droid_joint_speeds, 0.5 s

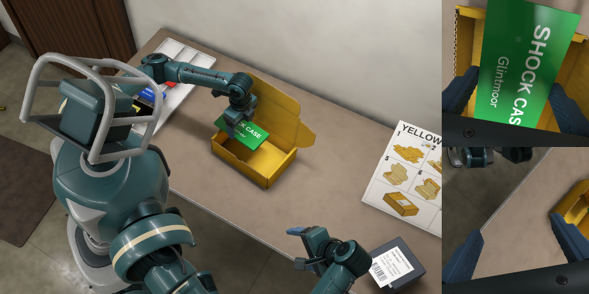R joints 56 74 -47 101 120 -97 25, 379 -310 244, -20 56 -80, -1 82 57, 80. L joints 57 36 -60 100 66 -103 -13, 461 168 116, 0 0 -100, 92 38 0, 82. Torso joints 382. Base. Camera 62 -610 1366, 21 50 -84, 90 -44 -4

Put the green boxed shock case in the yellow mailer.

[0.00, 0.00, 0.00, 0.00, 0.00, 0.00, 0.00, 0.27, -0.02, -0.33, -0.16, -0.38, -0.18, 0.18, -0.01, 0.35, 0.000, 0.000, 0.000, 0.000]
